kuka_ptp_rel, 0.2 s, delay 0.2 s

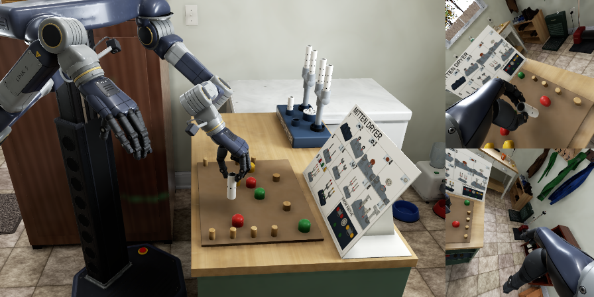R joints 70 79 -47 103 71 -100 19, 464 -362 370, 0 0 -100, 100 0 0, 96, tips 15 -12 123, 21 106 124, 4 106 125, -13 107 122, -28 104 102. L joints -4 57 -62 76 13 -94 73, 548 -48 147, 0 -1 -100, -97 -23 0, 17, tips 16 -29 124, 23 -63 125, 6 -60 125, -10 -42 56, -22 -42 51. Torso joints 701. Base. Camera 1016 -884 756, -45 75 -48, 86 52 1

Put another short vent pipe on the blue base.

R: PTP_REL {A1 -0.02, A2 0.06, A3 0.03, A4 -0.08, A5 0.04, A6 -0.02, A7 -0.02}
L: PTP_REL {A1 7.37, A2 -2.47, A3 -0.44, A4 5.60, A5 -1.11, A6 -2.62, A7 -0.84}
L: GRIP(2.7)
